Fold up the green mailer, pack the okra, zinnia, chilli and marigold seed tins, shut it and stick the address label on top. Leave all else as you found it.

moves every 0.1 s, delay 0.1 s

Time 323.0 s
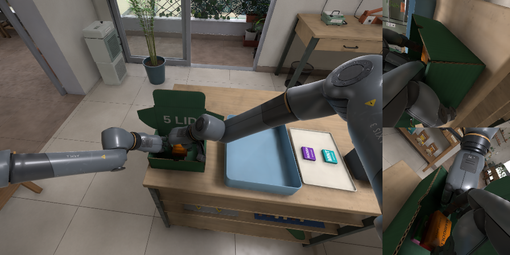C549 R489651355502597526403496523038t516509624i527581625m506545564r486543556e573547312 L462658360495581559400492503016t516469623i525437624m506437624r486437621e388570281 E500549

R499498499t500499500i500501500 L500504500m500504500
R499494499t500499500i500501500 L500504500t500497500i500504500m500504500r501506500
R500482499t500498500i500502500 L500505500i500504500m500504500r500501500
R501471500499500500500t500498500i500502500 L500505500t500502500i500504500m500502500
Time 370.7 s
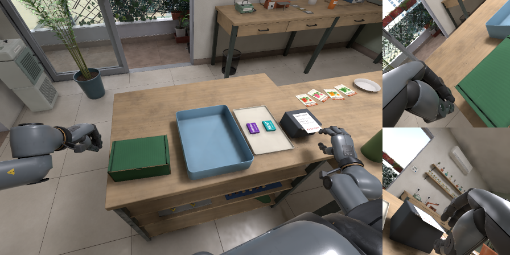C549 R634643360510564576509423564034t517522623i526572625m506572625r485572621e599604230 L418629339505600504496504400000t517460623i524449624m506450624r487449621e379536244 E479549

R502510530
R500508534
R499504527
R499501515
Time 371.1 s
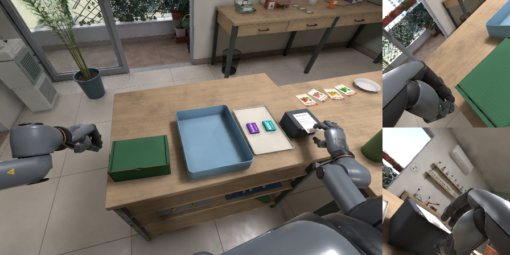C549 R634646372510564576509424564034t517522623i526572625m506572625r485572621e599607241 L418629339505600504496504400000t517460623i524449624m506450624r487449621e379536244 E479549

R499499504
hold
Rt500502500i500498500m500497500r500498500
Rt500504500i500495500m500495500r500496500
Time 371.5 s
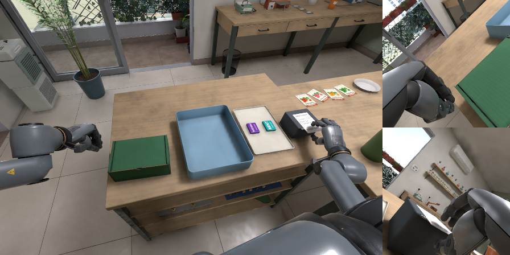C549 R634646374510564576509423564034t517522623i526572625m506572625r485572621e599608243 L418629339505600504496504400000t517460623i524449624m506450624r487449621e379536244 E479549

Rt500504500m500494500r500496500
Rt500504500i500495500m500494500r500496500
Rt500504500i500495500m500494500r500496500
Rt500504500i500495500m500494500r500496500
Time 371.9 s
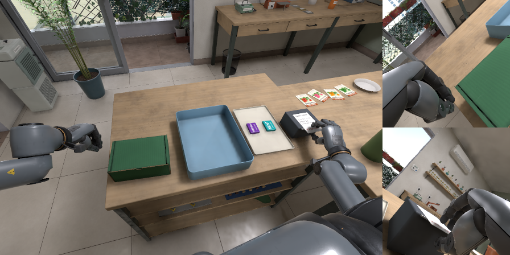C549 R634646374510564576509424564023t517526623i525566625m506565625r486567621e599608243 L418629339505600504496504400000t517460623i524449624m506450624r487449621e379536244 E479549

Ri500495500m500494500r500496500
Rt500504500i500495500m500494500r500496500
Rt500504500i500495500m500494500r500496500
Rt500504500i500495500m500499499r500496500
